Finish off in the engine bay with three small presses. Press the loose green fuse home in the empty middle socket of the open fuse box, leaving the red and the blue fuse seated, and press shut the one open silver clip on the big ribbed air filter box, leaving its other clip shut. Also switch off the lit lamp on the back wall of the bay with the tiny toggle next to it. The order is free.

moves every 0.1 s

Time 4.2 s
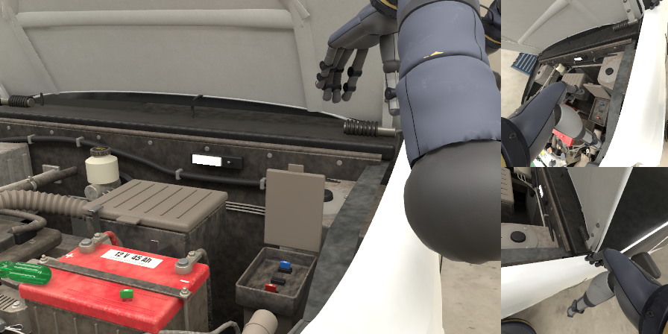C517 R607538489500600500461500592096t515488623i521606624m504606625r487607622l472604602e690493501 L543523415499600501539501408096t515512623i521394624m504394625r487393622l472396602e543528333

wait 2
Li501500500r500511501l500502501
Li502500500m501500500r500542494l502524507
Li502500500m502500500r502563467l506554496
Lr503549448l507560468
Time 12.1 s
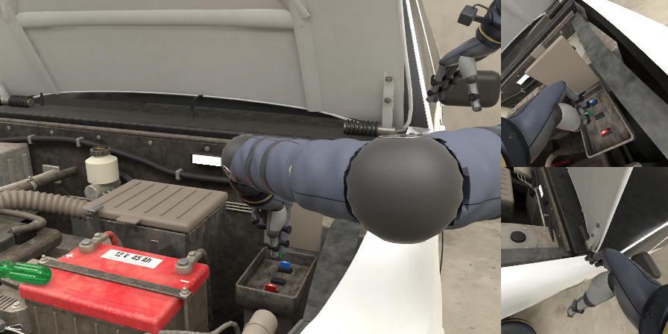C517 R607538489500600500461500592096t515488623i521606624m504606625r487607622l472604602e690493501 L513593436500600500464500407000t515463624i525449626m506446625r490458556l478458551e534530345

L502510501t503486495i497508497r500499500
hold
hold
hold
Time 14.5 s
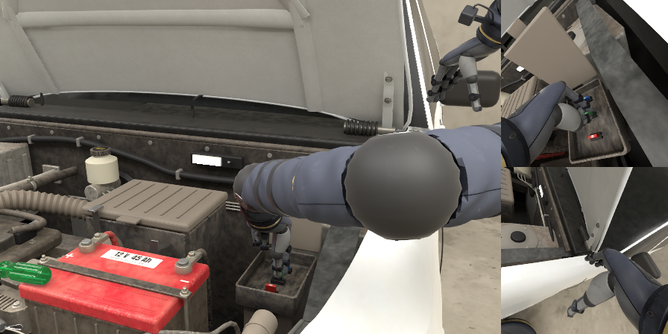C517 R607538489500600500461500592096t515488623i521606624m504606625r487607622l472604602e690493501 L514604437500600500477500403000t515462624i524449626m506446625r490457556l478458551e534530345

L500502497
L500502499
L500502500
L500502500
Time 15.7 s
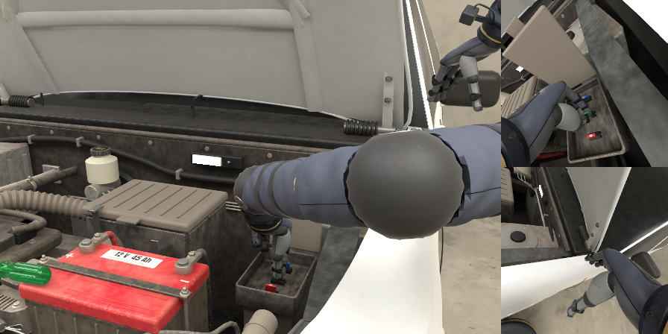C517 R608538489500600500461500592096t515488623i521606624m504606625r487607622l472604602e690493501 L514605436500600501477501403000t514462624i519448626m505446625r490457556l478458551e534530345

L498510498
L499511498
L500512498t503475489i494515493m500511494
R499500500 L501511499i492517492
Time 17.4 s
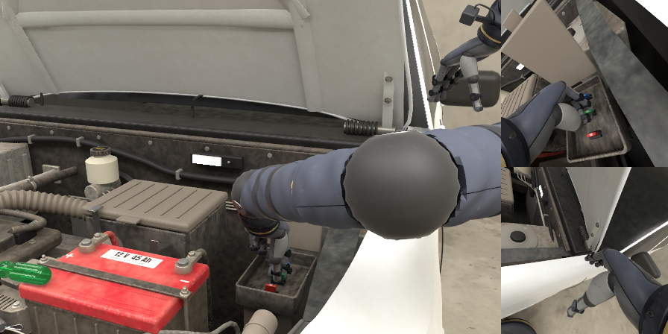C517 R608538489500600500461500592096t515488623i521606624m504606625r487607622l472604602e690493501 L513606437500600500478500403000t518462624i527448626m506452622r490457556l478458551e533530346

L501496500t500502500i500499500m500499500
L501491499t500503500i500498500m500497500
L502483498t500503500i501494501m500496500e504499493
L503479498t499506500i501489500m500491501r500501502l500501501e505501491
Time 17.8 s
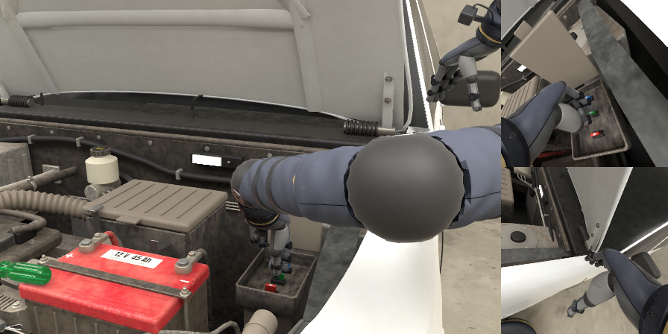C517 R607537489500600500461500592096t515488623i521606624m504606625r487607622l472604602e690493501 L513601436500600500477500403005t517466624i529444627m506448622r490457556l478458551e534530344

L502483499t498503500i499490499m500491502r500501504l501503503e503498496
L500490499t498502500i497495499m500492502l501502505e502498497
L500496499i496499499m501495502r500501506
Li497501500r500501505l500500502
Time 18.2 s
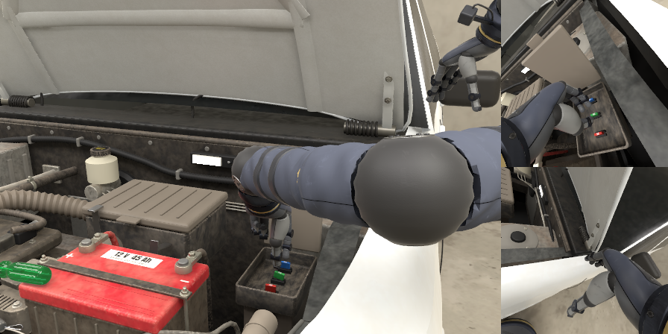C517 R607538489500600500461500592096t515488623i521606624m504606625r487607622l472604602e690493501 L514597436500600500477500403016t515469624i525437625m506438625r490459562l479461556e536530343

Lr500501505l500500502
Lr500500502
L500500501i500499500r500500501l500500502
Lt514495500i501487502m500494502r500500502
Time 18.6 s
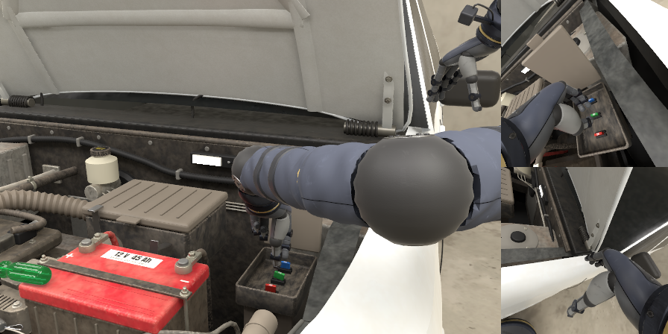C517 R607538489500600500461500592096t515488623i521606624m504606625r487607622l472604602e690493501 L514597436500600500477500403017t516469624i524436626m507438625r490460566l478461558e535530343

Lt537478492i503461498m500471506r500500517l501502506
Lt547460477i502441486m499442499r496474548l497493530
Lt534448462i501442475m498431484r493422546l487457545
Lt503447457i500461476m498448478r493403514l477425524
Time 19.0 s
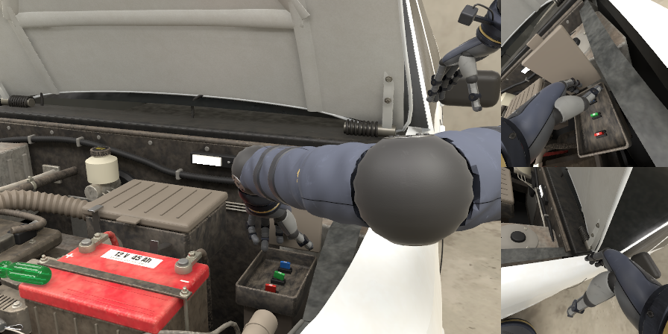C517 R607538489500600500461500592096t515488623i521606624m504606625r487607622l472604602e690493501 L513597435500600499477499403032t569422595i527376613m506374623r484408622l467438602e535530343

Lt490465471i500479483m498468478r497429485l484430498
Lt492485487i499493495m499486491r500472483l494467489
Lt497500501i497503503m498493495r500491492l499490493
Lt498514510i492531517m498532508r501518511l500504502
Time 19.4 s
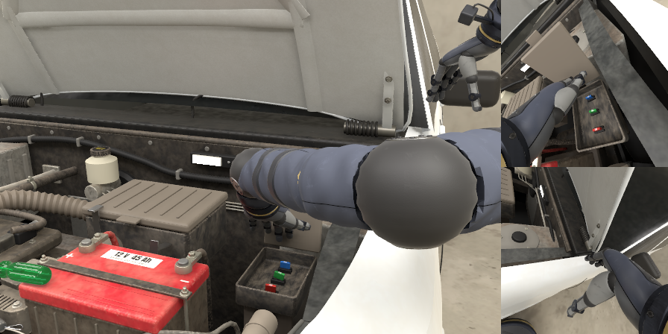C517 R607537489500600500461500592096t515488623i521606624m504606625r487607622l472604602e690493501 L513597434500600499478499403013t559399577i524372611m505369620r483365607l458385592e536529342

Lt489528514i491560519m499575490r504562511l508538511
Lt478540508i494569511m502581462r506590479l517571492
L500500500t470542496i499551499m503550452r506570449l517564466
Lt477531495i501525496l519529458
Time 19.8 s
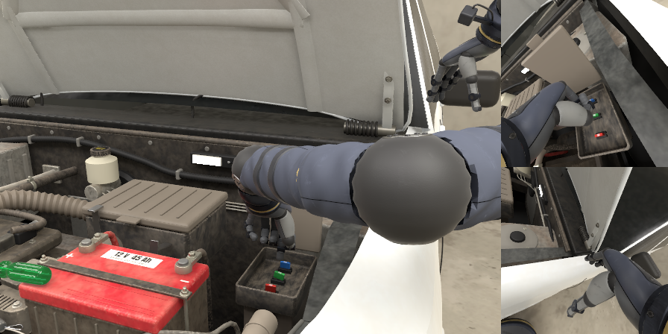C517 R607538489500600500461500592096t515488623i521606624m504606625r487607622l472604602e691493501 L514597436500600500477500403000t532444585i517449625m506455583r490459578l476459575e535530343

Lt488515495i500505499r501504478l506505477
L500500499t492506497i500499500m500501494r500500494l500501492
Lt496502497i500502499m500500496r500500498l500500497
L498504500t497502498
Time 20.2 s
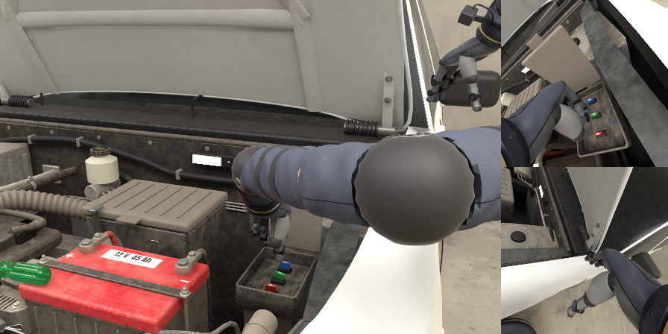C517 R607538489500600500461500592096t515488623i521606624m504606625r487607622l472604602e690493501 L513597436500600500477500403000t522455582i517452624m506457575r490460566l478461560e536529343

L497508501i500502500
L498509501t499500499i500502500
L499509501i500501500
L500508500i500499500
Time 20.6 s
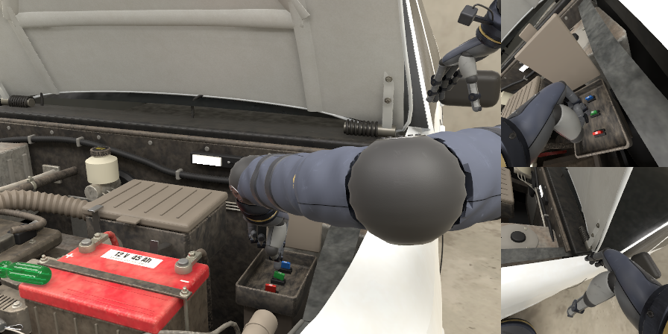C517 R607538489500600500461500592096t515488623i521606624m504606625r487607622l472604602e690493501 L513601436500600500477500403000t521456581i517453624m506456574r490460566l478461559e535530344

L500507499i500499500
L500506500
L500506500
L501507500i500498501
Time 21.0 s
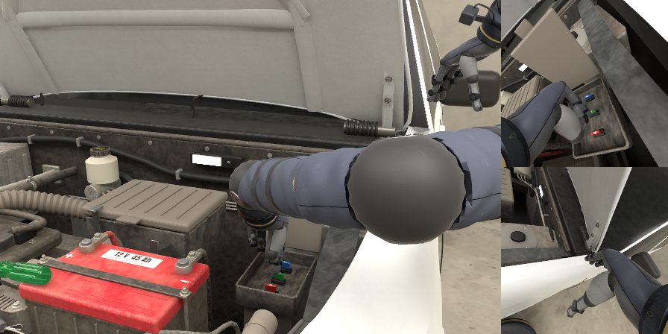C517 R608537489500600500461500592096t515488623i521606624m504606625r487607622l472604602e690493501 L512603436500600501477501403000t521457580i518456623m506456574r490460566l478461559e534530344

L501509499
L500511499i499497501
L500512498i499495502
L500512498i498493503
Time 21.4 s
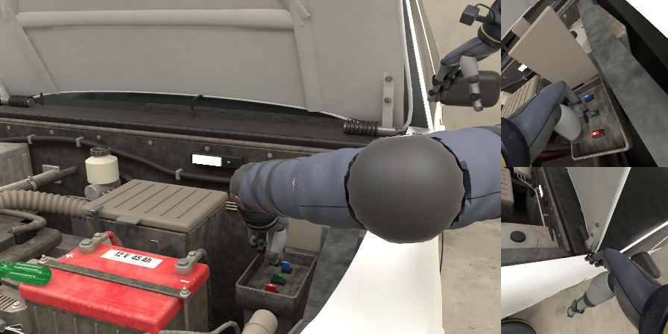C517 R608538489500600500461500592096t515488623i521606624m504606625r487607622l472604602e690493501 L513604436500600501477501403000t521456580i519461621m506456574r490460566l478461559e534530345

Li498490504
hold
L501510499i498489504
Li497487505
Li497485505
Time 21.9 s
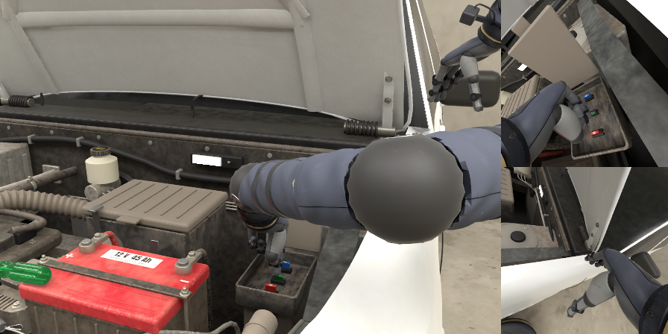C517 R608538489500600500461500592096t515488623i521606624m504606625r487607622l472604602e690493501 L512604436500600501477501403000t521457580i519461621m506456574r490460566l478461559e534530345

L501509499
L500503499i496480506
L500496499i496478507
L500486500
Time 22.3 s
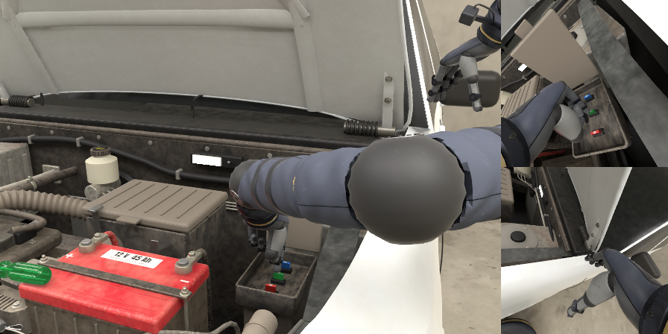C517 R607538489500600500461500592096t515488623i521606624m504606625r487607622l472604602e690493501 L513602436500600500477500403000t521456580i516443627m506456574r490460566l478461559e534530344

L501477501
L501477501i501504499
L501483500i501509498
L501491500i501508498
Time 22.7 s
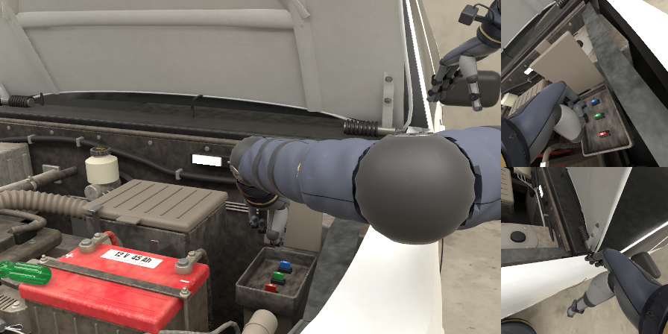C517 R607537489500600500461500592096t515488623i521606624m504606625r487607622l472604602e690493501 L513593436500600500477500403000t521456580i516446626m506456574r490460566l478461559e535529343

hold
Li501505499
Li501504499
hold
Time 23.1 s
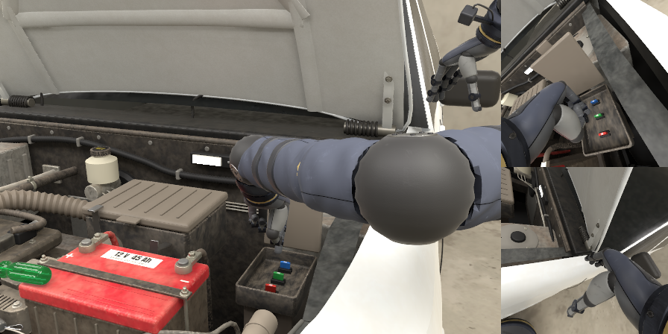C517 R607538489500600500461500592096t515488623i521606624m504606625r487607622l472604602e690493501 L513593436500600500477500403000t521456580i517451625m506456574r490460566l478461559e536529343

Le500505499
Le500510498
Le500511498
L500500500e500509499
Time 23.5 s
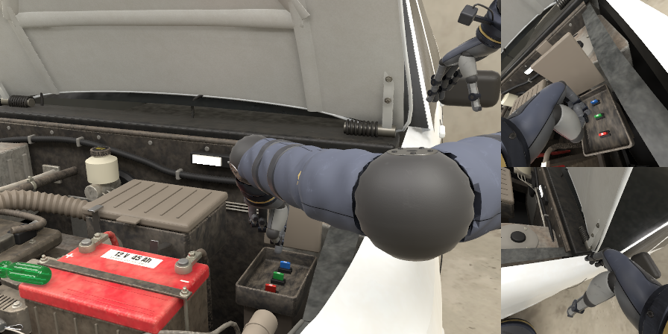C517 R607538489500600500461500592096t515488623i521606624m504606625r487607622l472604602e690493501 L513593436500600500477500403000t521456580i517452625m506456574r490460566l478461559e536532342

Le500510498
Re500501500 Le501511499
Re500500501 Le501511499
Le501510500
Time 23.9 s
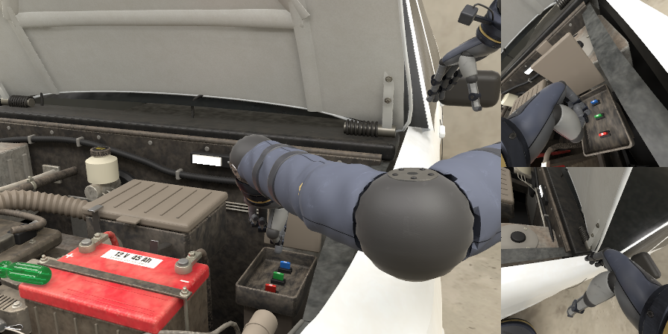C517 R607538489500600500461500592096t515488623i521606624m504606625r487607622l472604602e690493501 L513593436500600500477500403000t521456580i517452625m506456574r490460566l478461559e536537342

hold
hold
hold
hold
L494492500500495501500
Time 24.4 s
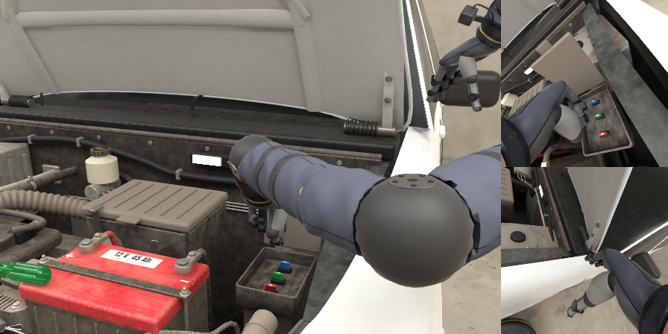C517 R607538489500600500461500592096t515488623i521606624m504606625r487607622l472604602e690493501 L513593436500600500477500403000t521456580i517452625m506456574r490460566l478461559e536538342

L487483501501490501500
L478473503502483501500
L469467505503476502500
L461470508503472503500
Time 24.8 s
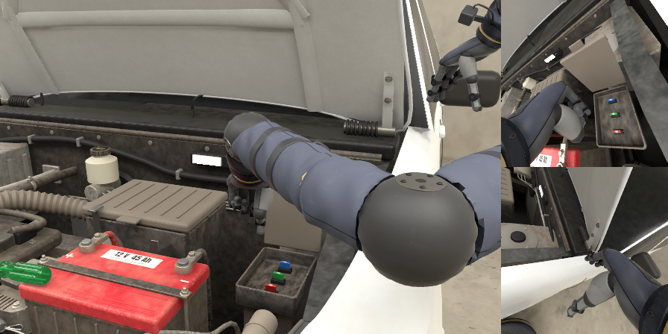C517 R607538489500600500461500592096t515488623i521606624m504606625r487607622l472604602e690493501 L503582437498600503502503400000t521456580i517452625m506456574r490460566l478461559e536538341

L455478511503470503500
L452489513503471502500
L450496515503472503500
L449501516503472503500
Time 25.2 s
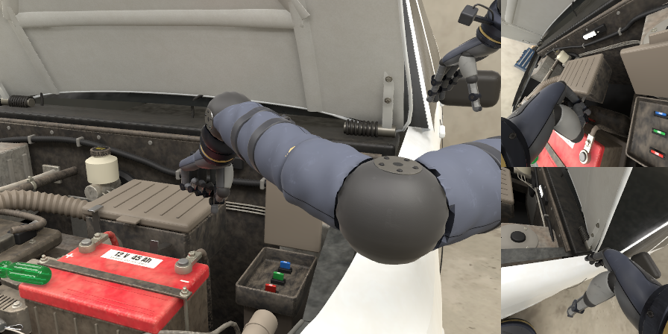C517 R607538489500600500461500592096t515488623i521606624m504606625r487607622l472604602e690493501 L482576443493600505545508411000t521456580i517452625m506456574r490460566l478461559e532536348

L450504516503472503500
L453510516503475503500
L457516515502479503500
L465526512501485502500
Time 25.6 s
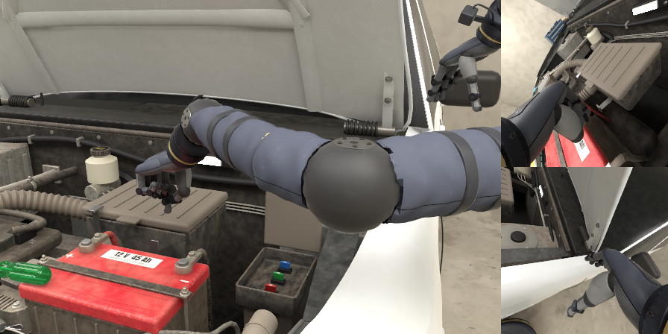C517 R607538489500600500461500592096t515488623i521606624m504606625r487607622l472604602e690493501 L461580449488599506575512435000t521456580i517452625m506456574r490460566l478461559e526535362

L475534509501492502500
L484538506500497502500
L490538504
L495534502
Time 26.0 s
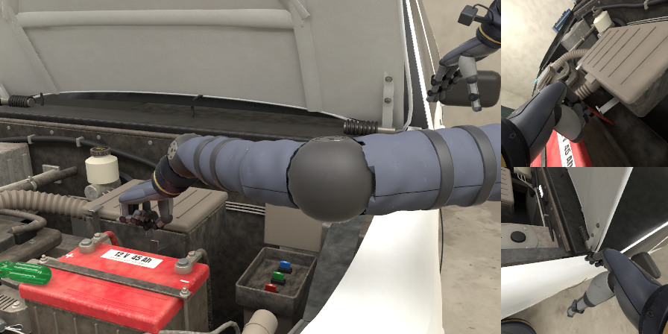C517 R607538489500600500461500592096t515488623i521606624m504606625r487607622l472604602e690493501 L453593452487599505579514440000t521456580i518452625m506456574r490460566l478461559e524537371

L499530500e498502507
L500522499e498501506
L500515501e499501505
L501508503
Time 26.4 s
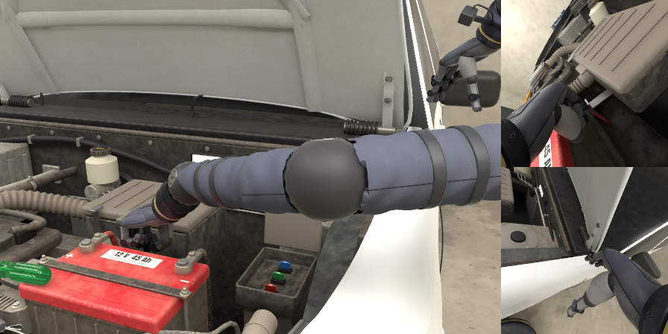C517 R607538489500600500461500592096t515488623i521606624m504606625r487607622l472604602e690493501 L452606453486599505579514440000t521456580i517452625m506456574r490460566l478461559e523538373

L502501505
L503494505i500501500
L503487505
L504484507
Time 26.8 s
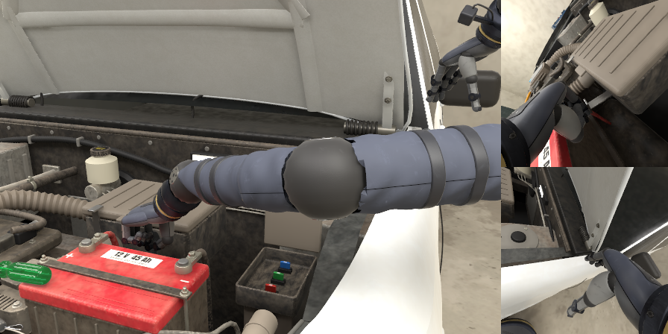C517 R607538489500600500461500592096t515488623i521606624m504606625r487607622l472604602e690493501 L452604454486599505579514440000t521456580i517453624m506456574r490460566l478461559e523538374

L504483508
L505484511i500499500
L506486512
L507488513
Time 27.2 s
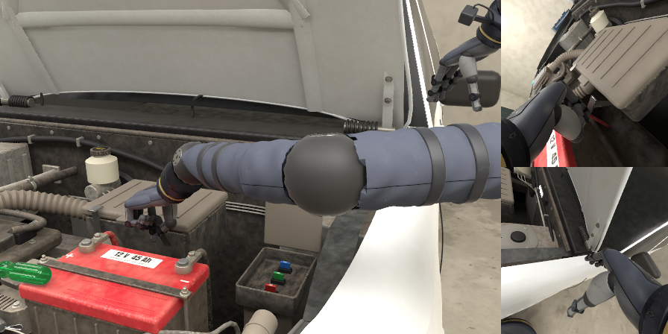C517 R607538489500600500461500592096t515488623i521606624m504606625r487607622l472604602e690493501 L453598457486599505579514440000t521456580i518454624m506456574r490460566l478461559e523537374

L506490512i499498501
L505493511
L504496509
L502498506
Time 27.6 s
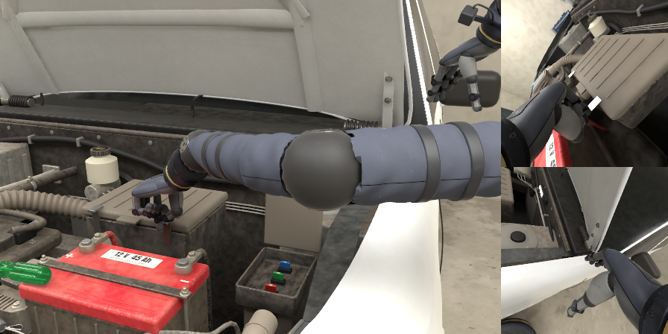C517 R607538489500600500461500592096t515488623i521606624m504606625r487607622l472604602e690493501 L456594463486599505579514440000t521456580i517452625m506456574r490460566l478461559e522537377

hold
hold
L501499500
L500498500
L500490499
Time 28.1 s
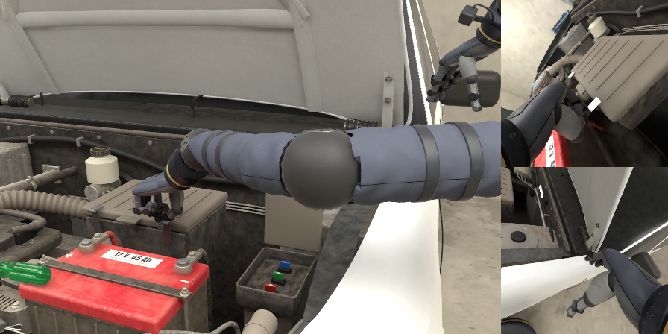C517 R607538489500600500461500592096t515488623i521606624m504606625r487607622l472604602e690493501 L456594463486599505579514440000t521456580i517452624m506456574r490460566l478461559e522537377

L500481499
L501469503501499500500
L504462511503499499500
L511473526505498498500
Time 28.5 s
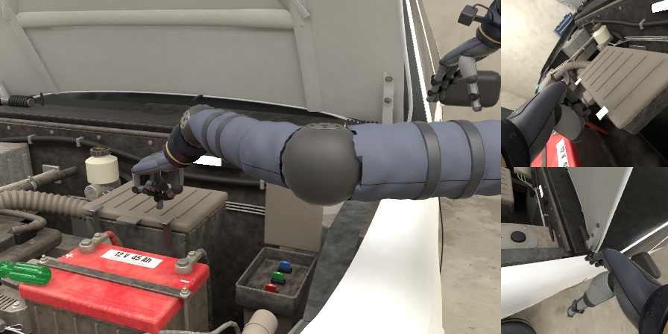C517 R607538489500600500461500592096t515488623i521606624m504606625r487607622l472604602e690493501 L457581465487599508579515441000t521456580i517452625m506456574r490460566l478461559e522535377

L516489541507497498500
L518498548508497498500e499498528
L518499548508498498500e499497531
L518498547508498498500e501498530
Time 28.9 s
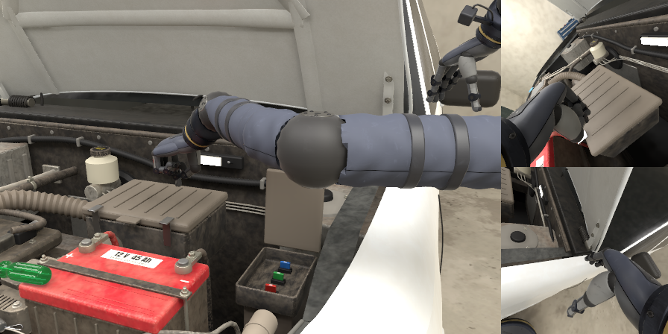C517 R607538489500600500461500592096t515488623i521606624m504606625r487607622l472604602e690493501 L464578485489598518582519446000t521456580i517452625m506456574r490460566l478461559e522534389

L518499546508497498500
L519499547509497498500
L519499548509497498500
L518499547508497497500
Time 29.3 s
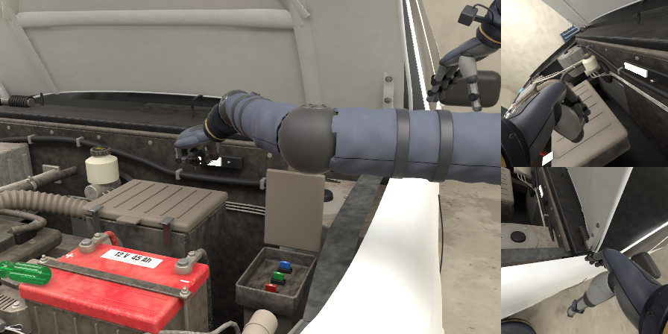C517 R607538489500600500461500592096t515488623i521606624m504606625r487607622l472604602e690493501 L472577507492595531585523453000t521456580i517452625m506456574r490460566l478461559e523535404

L518499547508498498500
L519499547508498498500
L519500546508497498500e514503539
L517502542507497499500e516501536
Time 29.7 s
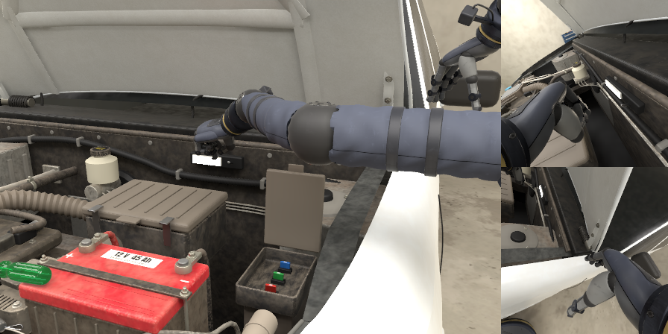C517 R607538489500600500461500592096t515488623i521606624m504606625r487607622l472604602e690493501 L480577528494591541588524459000t521456580i517452625m506456574r490460566l478461559e528536421

L515505538505499499500e518505534
L513509532
L511512527
L507513519
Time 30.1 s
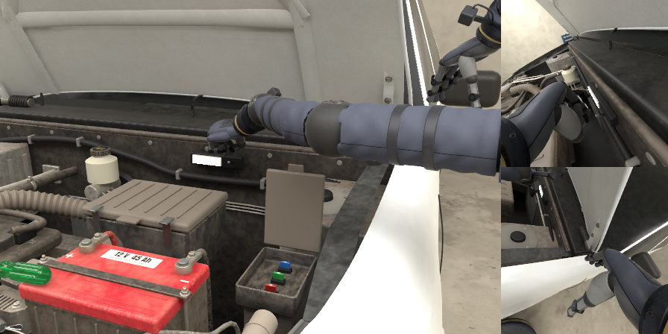C517 R607538489500600500461500592096t515488623i521606624m504606625r487607622l472604602e690493502 L486580542495589545588525460000t521456580i517452625m506456574r490460566l478461559e537539436

L504514510
L502513503
L501512500
L499510499
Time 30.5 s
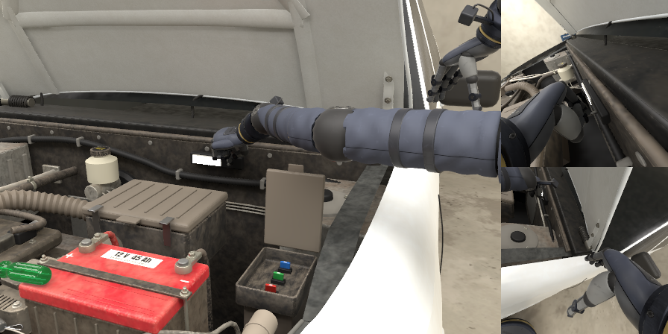C517 R607538489500600500461500592096t515488623i521606624m504606625r487607622l472604602e690493501 L488586546495589545588525460000t521456580i517452625m506456574r490460566l478461559e540542439

L500508501
hold
hold
hold
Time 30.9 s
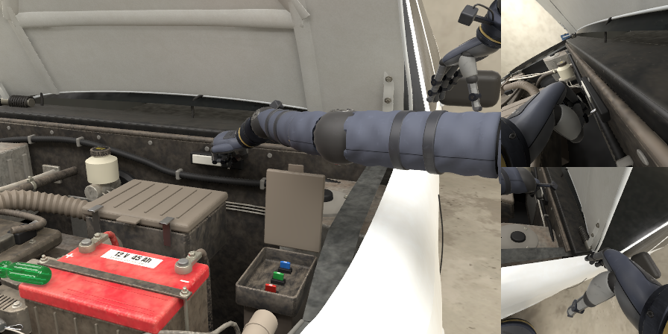C517 R607538489500600500461500592096t515488623i521606624m504606625r487607622l472604602e690493502 L487588546495589545588526460000t521456580i517452625m506456574r490460566l478461559e540543439

L500501500500499500500i500501500
hold
hold
L497496493
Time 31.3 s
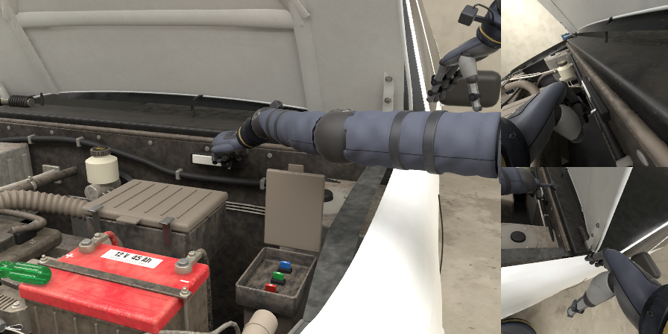C517 R607538489500600500461500592096t515488623i521606624m504606625r487607622l472604602e690493502 L487588546494589545589526461000t521456580i517453624m506456574r490460566l478461559e540543439

L494490485
L490479474499500500500
L489470466498501500500
L489464464496501499500e479478465
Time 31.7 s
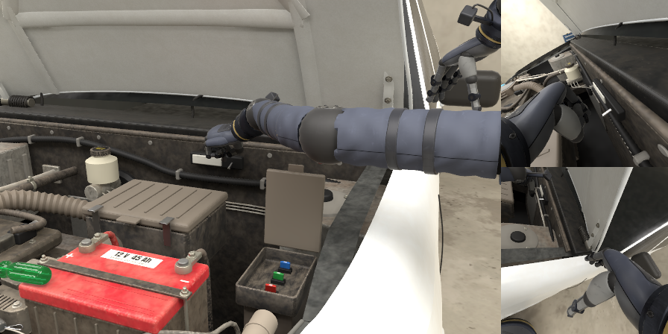C517 R607538489500600500461500592096t515488623i521606624m504606625r487607622l472604602e690493502 L484580536494590544588525461000t521456580i517453624m506456574r490460566l478461559e532539427

L492461466494500499500e486475470
L493460467493500499500
L493460468493500499500
L493460468493500499500
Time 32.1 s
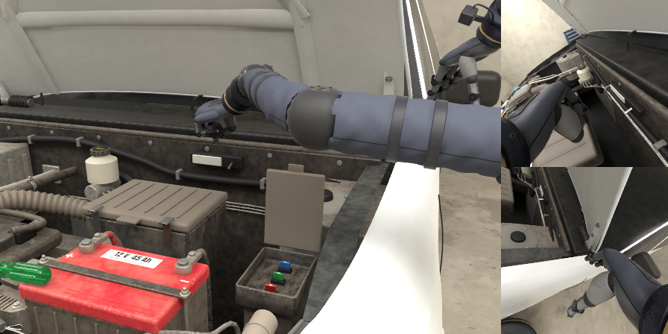C517 R607538489500600500461500592096t515488623i521606624m504606625r487607622l472604602e690493501 L480563521495593536589521459000t521456580i517453624m506456574r490460566l478461559e526530415

L494464470493501499500
L495473478495501499500
L497483487497500499500
L499492495
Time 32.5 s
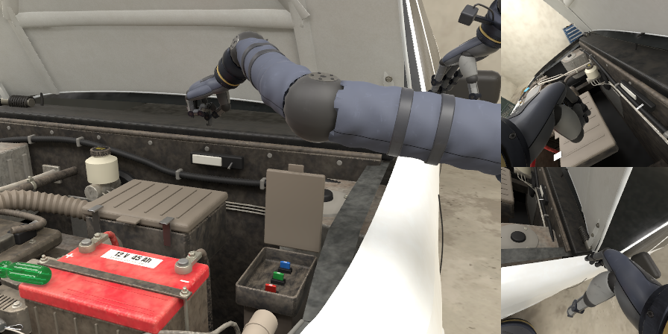C517 R607538489500600500461500592096t515488623i521606624m504606625r487607622l472604602e690493501 L478551510496596529589516457000t521456580i517453624m506456574r490460566l478461559e525525409

L500498499499500500500
hold
hold
Li500498501
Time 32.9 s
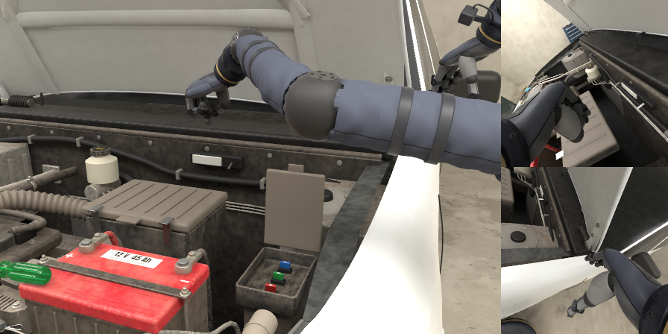C517 R607538489500600500461500592096t515488623i521606624m504606625r487607622l472604602e690493501 L478551510496596528589516457000t521456580i517453624m506456574r490460566l478461559e525525409

Lt500500508i499490503m500500504r500500501
Lt498508529i498474505m499497521r500502513l501502506
Lt496532542i501457502m498475542r499493537l500500526
Lt495549533i503459499m498452543r497456552l497475546
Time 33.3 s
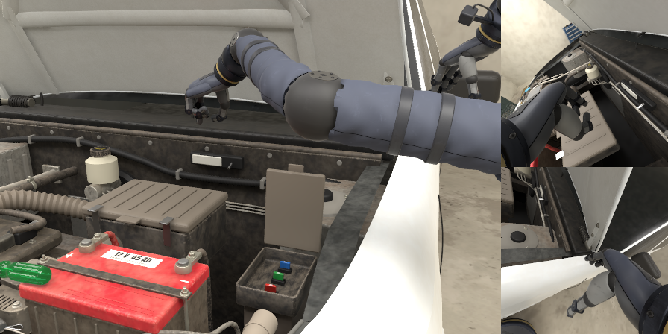C517 R607538489500600500461500592096t515488623i521606624m504606625r487607622l472604602e690493501 L478551510496596528589516457027t518474619i517420629m504443610r489458595l478464579e525525409

Lt496546513i505467495m499444526r498439539l493440537
Lm500468509r499450515l494439514
Lt499511497i502490497m500482500r500477500l498463495
Lr500488498l500486494
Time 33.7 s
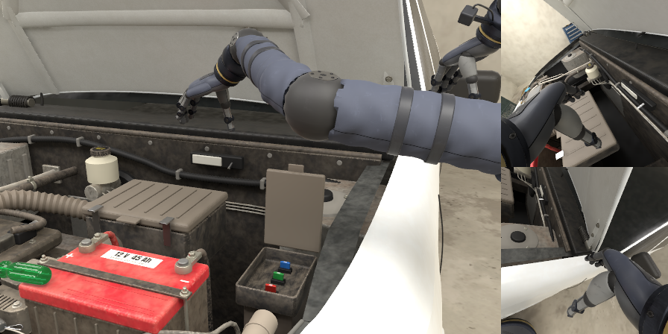C517 R607538489500600500461500592096t515488623i521606624m504606625r487607622l472604602e690493501 L478551510496596528589516457096t515511623i521398625m504397626r488400622l472399604e525525409

hold
Lt500501500
hold
hold
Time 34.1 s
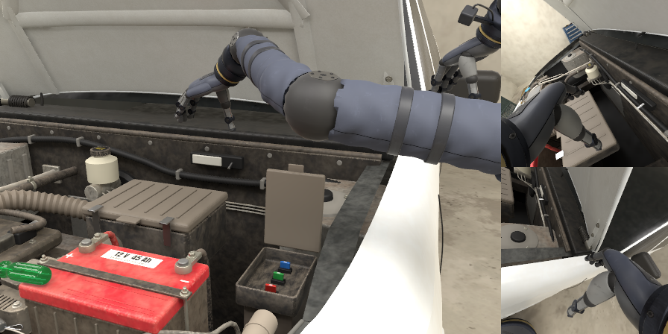C517 R607538489500600500461500592096t515488623i521606624m504606625r487607622l472604602e690493501 L478551510496596528589516457096t515513623i521397625m504394625r488394622l472397603e525525409

hold
hold
hold
hold
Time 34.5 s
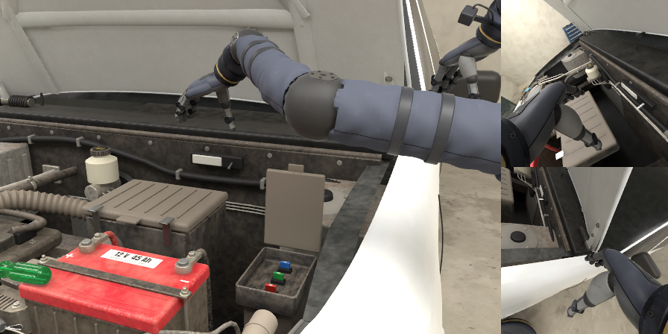C517 R607538489500600500461500592096t515488623i521606624m504606625r487607622l472604602e690493501 L478551510496596528589516457096t515512623i521397625m504394625r488394622l472397603e525525409

hold
hold
hold
hold
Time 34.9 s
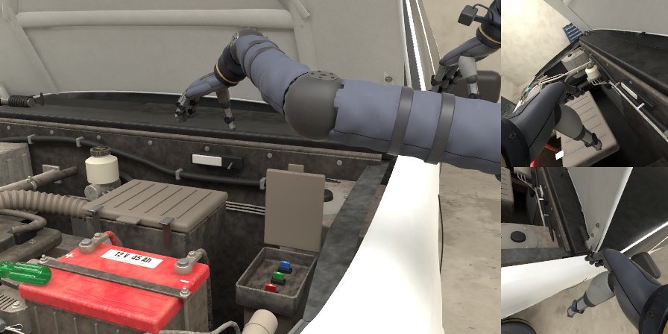C517 R607538489500600500461500592096t515488623i521606624m504606625r487607622l472604602e690493501 L478551510496596528589516457096t515512623i521397625m504394625r488394622l472397603e525525409

done
